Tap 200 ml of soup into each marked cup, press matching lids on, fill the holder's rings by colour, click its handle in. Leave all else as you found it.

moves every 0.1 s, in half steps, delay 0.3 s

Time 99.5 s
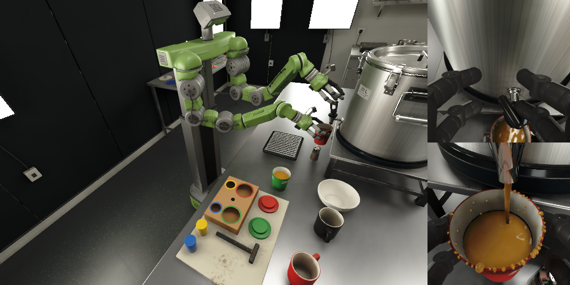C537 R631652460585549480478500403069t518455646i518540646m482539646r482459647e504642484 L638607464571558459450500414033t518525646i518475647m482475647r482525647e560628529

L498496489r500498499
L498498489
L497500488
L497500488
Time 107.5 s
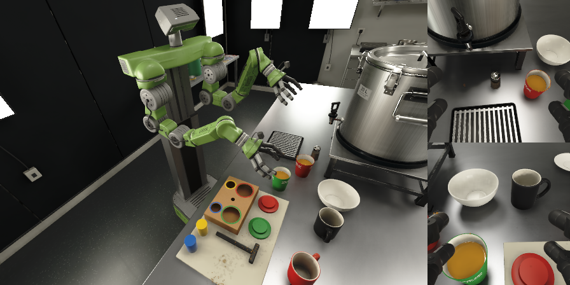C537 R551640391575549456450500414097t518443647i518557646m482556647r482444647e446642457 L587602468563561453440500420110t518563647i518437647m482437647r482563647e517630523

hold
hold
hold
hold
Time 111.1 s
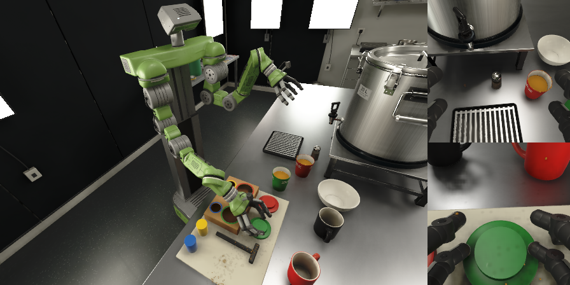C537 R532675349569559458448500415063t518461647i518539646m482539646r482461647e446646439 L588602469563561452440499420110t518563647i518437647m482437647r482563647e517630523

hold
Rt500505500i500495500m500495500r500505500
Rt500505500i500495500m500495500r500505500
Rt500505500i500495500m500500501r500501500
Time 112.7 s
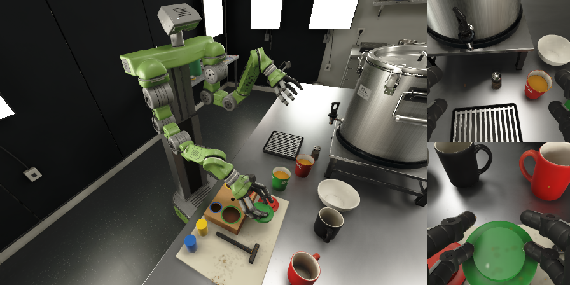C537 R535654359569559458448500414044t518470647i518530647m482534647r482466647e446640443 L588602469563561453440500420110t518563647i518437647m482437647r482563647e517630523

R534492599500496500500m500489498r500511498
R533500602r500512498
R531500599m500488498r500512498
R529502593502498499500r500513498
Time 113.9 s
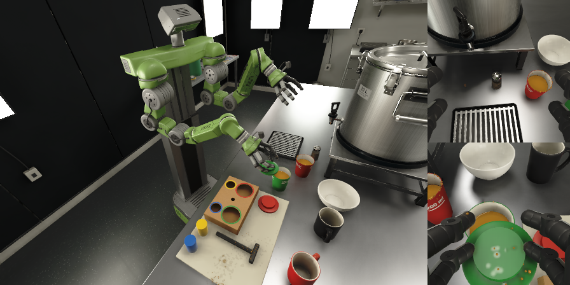C537 R551649404570559460450500413044t518470647i518530647m482534647r482466647e443642461 L588602469563561452440499420110t518563647i518437647m482437647r482563647e518630522

Rr500519495
Rm500481496
Rm500480495r500520495
Rr500520495
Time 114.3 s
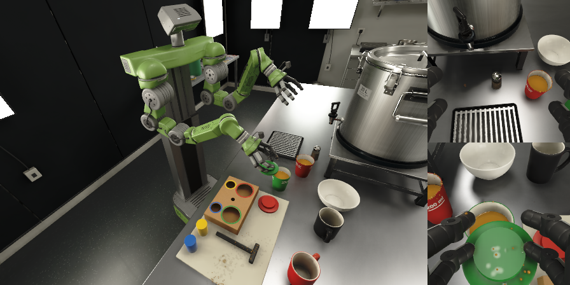C537 R550649404570559460451500413044t518470647i518530647m482534647r482467647e443642461 L588602469563561452440499420110t518563647i518437647m482437647r482563647e518630523

Rm500479495r500521495
Rm500478495
Rm500478494r500522494
R503500500499500498500m500477494
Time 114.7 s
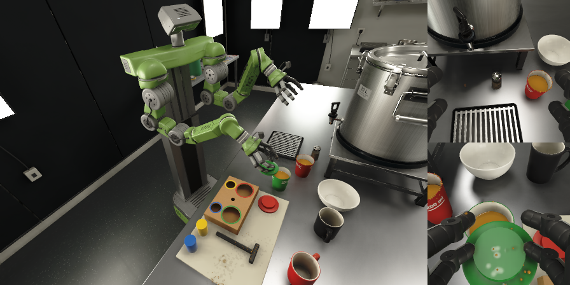C537 R550649404570559460451500413044t518470647i518530647m482534647r482467647e443642461 L588602469563561452440499420110t518563647i518437647m482437647r482563647e518630523

R517502500498500494500m500476494r500523494
R532502499494500489500
R542502499492500486500m500475493r500524493
R542506496493500488500
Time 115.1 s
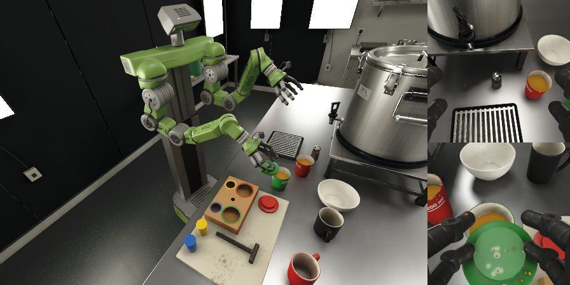C537 R552650404571558460451500413044t518470647i518530647m482533647r482467647e444643461 L588602469563561452440499420110t518563647i518437647m482437647r482563647e518630523

R533510491496500491500m500474493r500525493
R522510489
R513510491498500497500m500473492r500526492
R508508494m500472492
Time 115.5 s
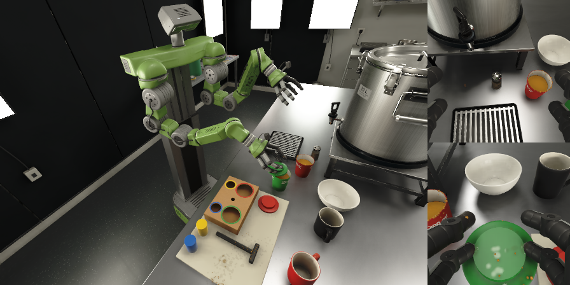C537 R561651403575550457451500413044t518470647i518530647m482533647r482467647e447645460 L588602469563561452440499420110t518563647i518437647m482437647r482563647e518630522

R505510496r500527492
R505508496502500503500m500471491
R505506496506500511500r500528492
R503506498508500514500m500470491
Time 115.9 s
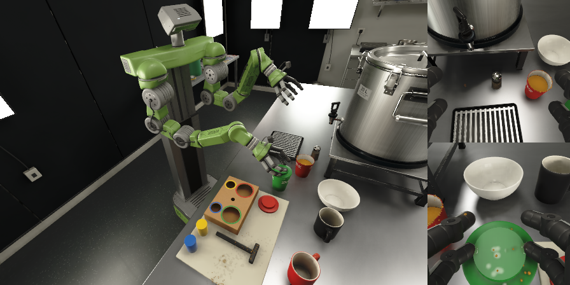C537 R564653401576549457451500413044t518470647i518530647m482533647r482467647e449645459 L588602469563561452440499420110t518563647i518437647m482437647r482563647e518630523

R501508502508500514500
R498512501506500511500m500469490r500529491
R497520502r500530491
R496528501m500468490
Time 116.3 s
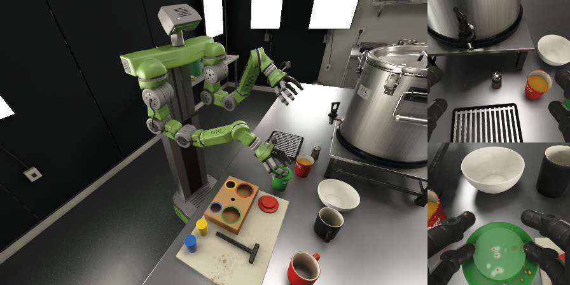C537 R565655401571557459450500413044t518470647i518530647m482533647r482467647e453642457 L588602469563561452440499420110t518563647i518437647m482437647r482563647e518630523

R497536502m500467490
R497538502r500531491
Rm500466489r500531490
Rr500532490
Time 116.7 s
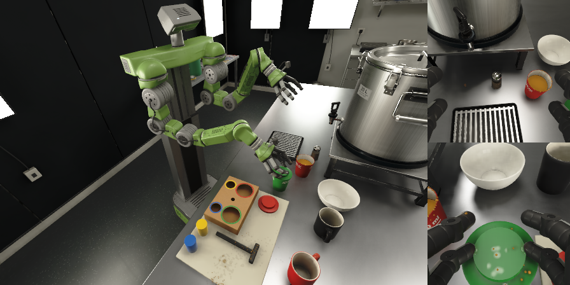C537 R565655401571557459450500413044t518470647i518530647m482533647r482467647e454642457 L587602470563561452440499420110t518563647i518437647m482437647r482563647e518630523

Rm500465489
Rm500465488
Rm500464488r500533490
hold
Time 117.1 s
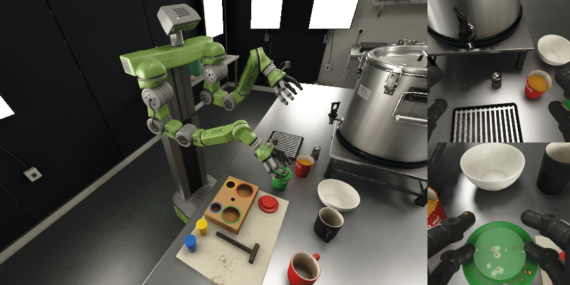C537 R565655401571557459450500413044t518470647i518530647m482533647r482467647e454642457 L588602470563561452440499420110t518563647i518437647m482437647r482563647e518630522

Rm500463487r500534489
hold
R497534502t500494500i500506500m500468489r500529491
R497528502t500489500i500511500m500473492r500523494
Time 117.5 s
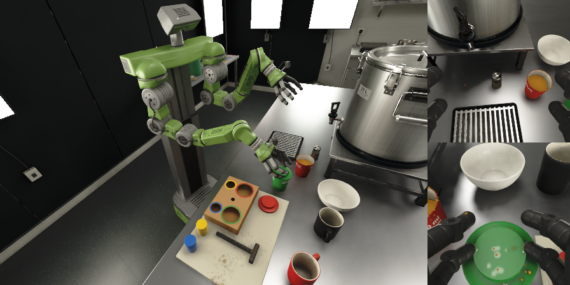C537 R565655401571557459450500413044t518470647i518530647m482533647r482467647e454642457 L587602470563561452440499420110t518563647i518437647m482437647r482563647e518630522

R497520502t500484500i500516500m500480494r500516496
R497512502t500483500i500518500m500488498r500507499
R497506502t500487500i500514500m500492499r500503500
R497502502t500493500m500496500r500500501
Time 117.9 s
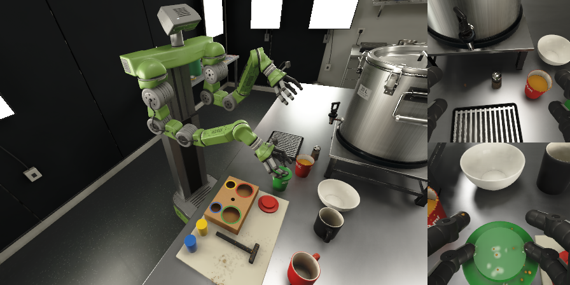C537 R565655401571558460450500413064t518460647i518539647m482534646r482467646e454642457 L588602469563561452440499420110t518563647i518437647m482437647r482563647e518630522

R497500502m500499500r500496501
Rm500503500r500493500
Rm500507501r500491500
Rm500510501r500489500
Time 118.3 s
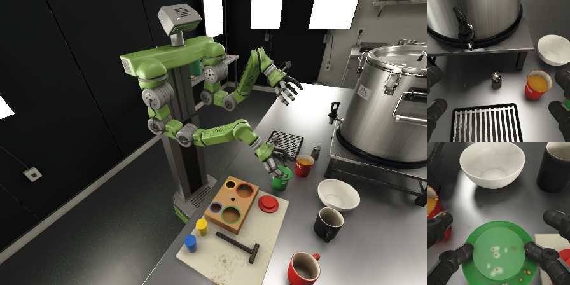C537 R565655401570559460451500413089t518447647i518553647m482534647r482465647e454641457 L588602469563561452440499420110t518563647i518437647m482437647r482563647e518630522

Rm500512500r500487500
Rm500513500r500489500
Rm500512499r500493499
Rm500510499
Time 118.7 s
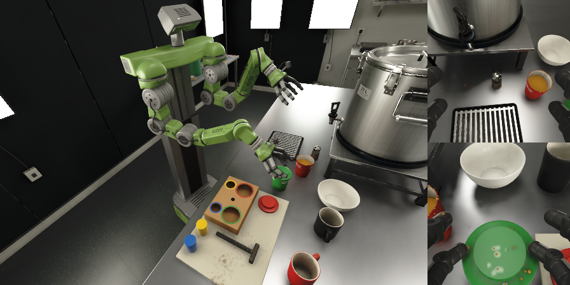C537 R565655401570559460451500413090t518447647i518553647m482542647r482454647e454641457 L588602469563561452440499420110t518563647i518437647m482437647r482563647e518630523

Rm500504500
Rm500501500
Rm500499500
R497490502t500507500i500496500m500495500r500506500
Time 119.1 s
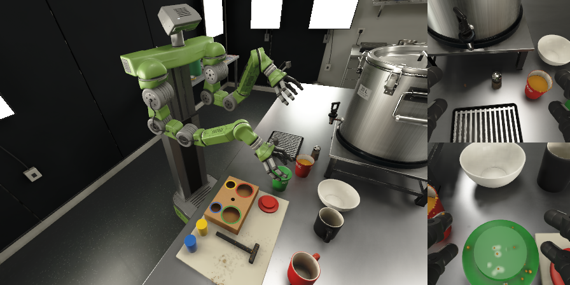C537 R565656401570559460451500413090t518447647i518553647m482554647r482447646e454641457 L588602469563561452440499420110t518563647i518437647m482437647r482563647e518630523

R491476504t500512500i500490500m500490500r500511500
R482464499i500489500m500488500r500513500
R465462483t500507500i500490500m500490500r500505500
R451470464502498499500i500495500m500495500r500505500
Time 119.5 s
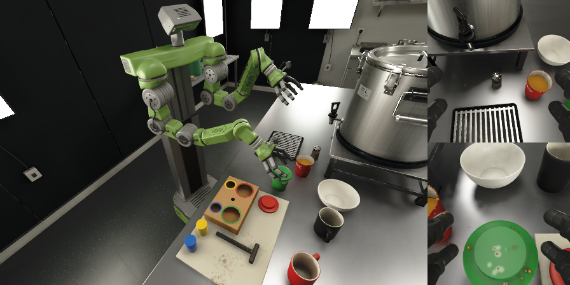C537 R564653401570559460451500413080t518453647i518549647m482550647r482452646e454641457 L588602469563561452440499420110t518563647i518437647m482437647r482563647e518630523

R438486443t500493500r500504500
R433504433t500503499i500487498m500487498r500514499
R433522433501500502500t500502499i500497499m500497499r500503500
R442540441t500512499i500489499m500489499r500510499
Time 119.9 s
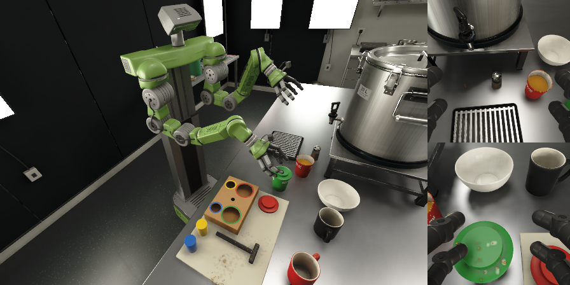C537 R555648394570559461451500413066t518458647i518541647m482541647r482460646e449640455 L588602469563561452440499420110t518563647i518437647m482437647r482563647e518630523

R458556456t500501500i500506501m500505501r500494501
R473558473m500505501
R482548486
R490528493
